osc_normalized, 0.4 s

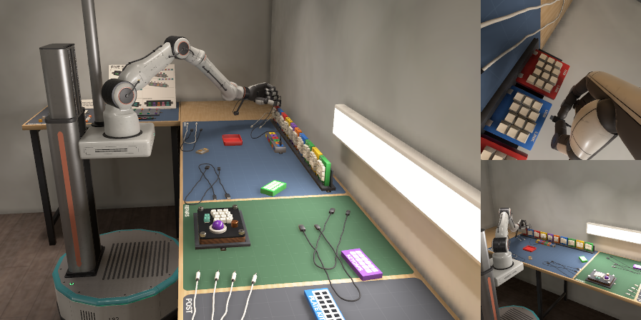R 856 393 135, 87 -45 -21, 46 89 2, 0, tips 23 54 155, 27 79 157, 9 65 88, -15 62 79, -31 60 71. Base. Camera 351 -1863 659, 12 93 -35, 99 -12 1

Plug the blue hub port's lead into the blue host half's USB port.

[-0.002, -0.001, -0.008, -0.001, 0.058, -0.111, 1.00, 0.000, -0.009, 0.006, 0.002, 0.009, 0.001, 0.000, 0.000, 0.000, 0.000, 0.000, 0.000, 0.000, 0.000, 0.000, 0.000, 0.000, 0.000]
